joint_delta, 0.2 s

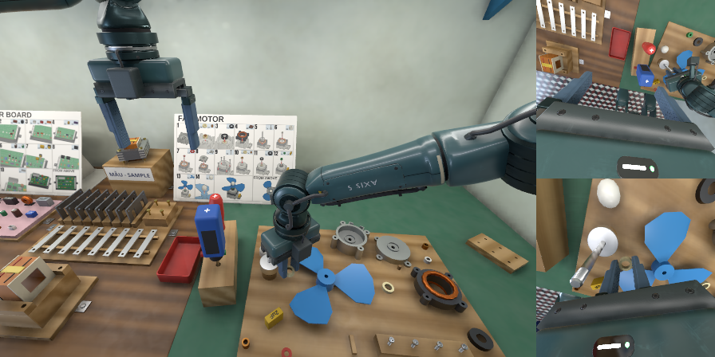R joints 106 13 -119 97 -76 65 42, 430 -26 63, 1 -1 -100, 58 -82 1, 22. L joints 137 36 -116 87 126 -97 44, 459 205 347, 0 0 -100, 0 -100 0, 110. Torso joints 347. Base. Camera 118 4 495, 84 4 -54, 5 -100 0

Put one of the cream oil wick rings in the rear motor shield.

R504559493475509517416490 L500500500500500500500500 B500500500
